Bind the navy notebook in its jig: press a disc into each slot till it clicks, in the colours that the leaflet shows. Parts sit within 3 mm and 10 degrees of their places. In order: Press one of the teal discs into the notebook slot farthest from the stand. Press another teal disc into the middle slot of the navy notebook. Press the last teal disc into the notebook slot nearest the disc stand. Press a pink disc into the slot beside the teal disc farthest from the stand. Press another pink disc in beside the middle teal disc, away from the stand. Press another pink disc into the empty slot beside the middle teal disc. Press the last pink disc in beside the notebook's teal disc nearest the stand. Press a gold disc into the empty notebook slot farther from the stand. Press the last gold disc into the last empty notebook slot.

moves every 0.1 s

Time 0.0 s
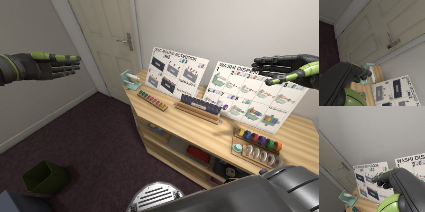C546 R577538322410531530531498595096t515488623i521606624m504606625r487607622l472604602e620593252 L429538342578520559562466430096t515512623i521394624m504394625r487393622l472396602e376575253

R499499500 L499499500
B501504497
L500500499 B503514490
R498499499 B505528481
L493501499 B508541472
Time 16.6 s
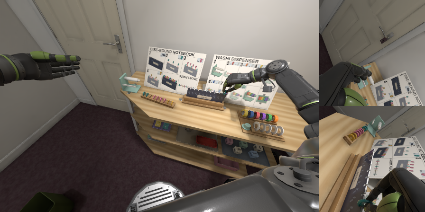C546 R602601377498596527409487539000t515541624i517554625m506545563r490543556l478542550e622566284 L429538342578520559562466430096t515512623i521394624m504394625r487393622l472396602e376575253

hold
R499502499
R499498499500500501500
R500494499501500503500
R500492499
R500492498
R499496497t509524489i504477489
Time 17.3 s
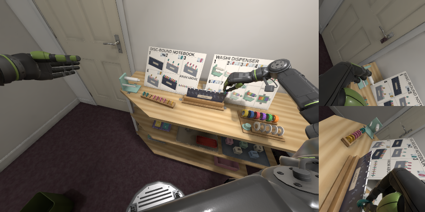C546 R601599376496596528409485539000t515541624i517555625m506545563r490543556l478542550e622566283 L429538342578520559562466430096t515512623i521394624m504394625r487393622l472396602e376575252

R499501497
R500505498
R500505499
R499502499
hold
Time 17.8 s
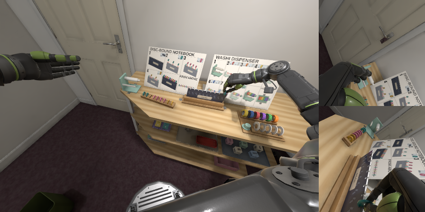C546 R602601376496596528409485539000t515541624i516554625m506545563r490543556l478542550e622566283 L429538342578520559562466430096t515512623i521394624m504394625r487393622l472396602e376575252

R499501499
hold
R499502499
R499507499
R499512500
R499513499
hold
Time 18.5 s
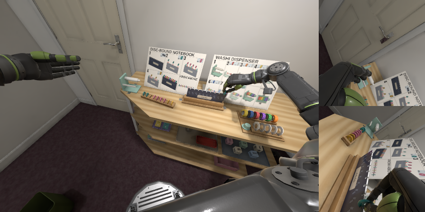C546 R602601377495595530409484539000t514541624i516555625m506545563r490543556l478542550e622566283 L429538342578520559562466430096t515512623i521394624m504394625r487393622l472396602e376575253

Rt504523489i505476488
hold
R499510500
R499502500
R499493499
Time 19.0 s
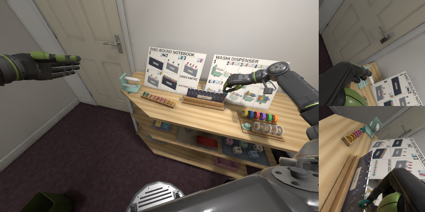C546 R602601377496596529409484539000t513541623i516554625m506545563r490543556l478542550e622566283 L429538342578520559562466430096t515512623i521394624m504394625r487393622l472396602e376575253

R499492499
hold
hold
hold
hold
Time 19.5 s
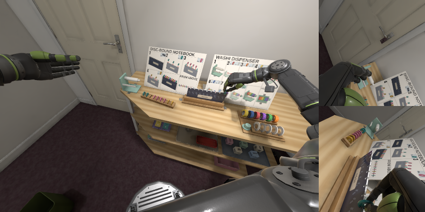C546 R602600376496596528409485539000t513541623i516554625m506545563r490543556l478542550e622566283 L429538342578520559562466430096t515512623i521394624m504394625r487393622l472396602e376575252

R500501499
R499503499t503518493i503482492
R499502499t501506498i501494498
Rt499499500i498501500
Rt498497500i494503500
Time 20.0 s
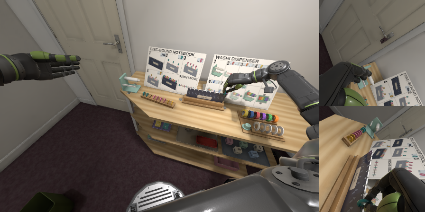C546 R602601376496596528409485539000t514540624i518556626m506545563r490543556l478542550e622566283 L429538342578520559562466430096t515512623i521394624m504394625r487393622l472396602e376575252

Rt499496500i497504500
hold
hold
Rt501498500m500499505r500498503l500498504
Rt502497501m500499504r500498506l500499503
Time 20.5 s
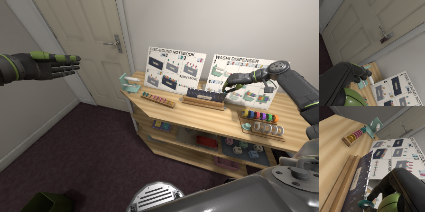C546 R602601376496596528409485539001t513536624i516559626m506545563r490542557l478542551e622566283 L429538342578520559562466430096t515512623i521394624m504394625r487393622l472396602e376575252

Ri500501500m500499508r500499505l501498506
Rm500500505r500499503l500499502
Rr500500502l501498503
R499497499m500500502r500500502l501499503
R499486499m500500502r500500502l501500504
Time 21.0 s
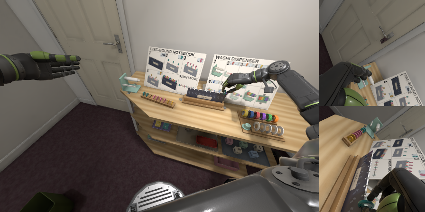C546 R602601376496596528409485539004t515533625i516560626m507544571r490541563l479539557e622566283 L429538342578520559562466430096t515512623i521394624m504394625r487393622l472396602e376575252

R495475499m500500502r500500502l500500502
R480477502501500500500m500500502r500500502l500500501
R463486505502501499500t501499500i500501500
R453493507502502498500
R449497507503502499500t500499500m500500501r500499501e494503510
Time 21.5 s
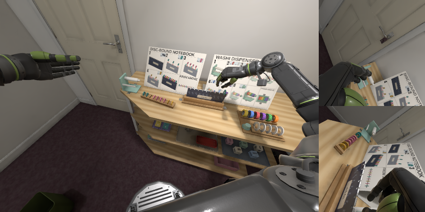C546 R588592379498595530409485540005t515533625i516561626m507544574r490541565l479539559e620566286 L429538342578520559562466430096t515512623i521394624m504394625r487393622l472396602e376575252

R447498508503502499500e491506512
R448498507503502499500
R448499507503502499500
R448499508503502499500
R448499508503502499500
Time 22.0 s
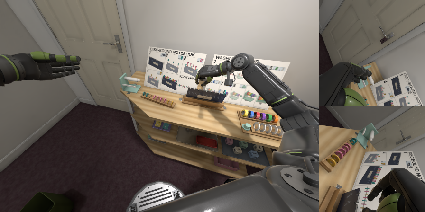C546 R559592384501594535411485543005t515532625i516561626m507544574r490540566l479539559e613571295 L429539342578520559562466430096t515512623i521394624m504394625r487393622l472396602e376575252

R448500508503502499500
R449502508503501499500
R449504508503501499500
R449508507503502499500
R450512507503502499500
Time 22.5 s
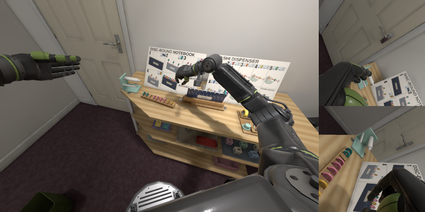C546 R531595389504592539412485545005t515532625i516561626m507544574r490540566l479539559e598577308 L429539342578520559562466430096t515512623i521394624m504394625r487393622l472396602e376575252

R452515508504502499500
R453518508504502499500
R453519507503502499500
R453519507503502499500
R453519507e461507511
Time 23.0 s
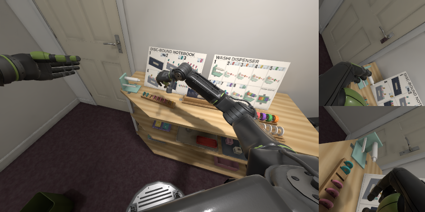C546 R505605395508590544413485547005t515532625i516561626m507544574r490540566l479539559e578583316 L429539342578520559562466430096t515512623i521394624m504394625r487393622l472396602e376575252

R453520507503501499500e459506509
R454519508503502499500e457505507
R456519507503502499500
R468519505
R481518503502501500500
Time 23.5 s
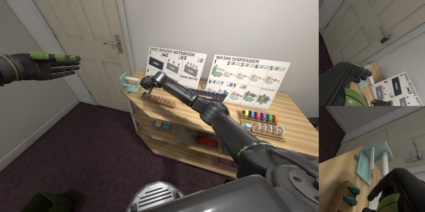C546 R481616399511588547414485549005t515532625i516561626m507544574r490540566l479539559e557586319 L429539342578520559562466430096t515512623i521394624m504394625r487393622l472396602e376575252

R493511501
hold
R502499499
hold
hold
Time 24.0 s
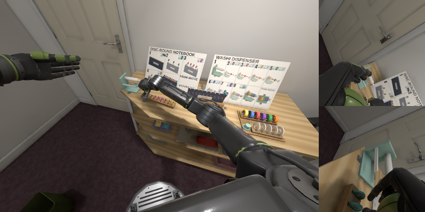C546 R479619399511587548414484549005t515532625i516561626m507544574r490540566l479539559e554587319 L429539342578520559562466430096t515512623i521394624m504394625r487393622l472396602e376575252

hold
R502499500
R503499500
hold
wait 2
R501505499
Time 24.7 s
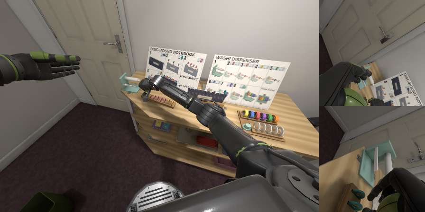C546 R480620400511587548414484549005t515532625i516561626m507544574r490540566l479539559e555587319 L429539342578520559562466430096t515512623i521394624m504394625r487393622l472396602e376575252

R501512499
R501514499
R501512499
R501507499
hold
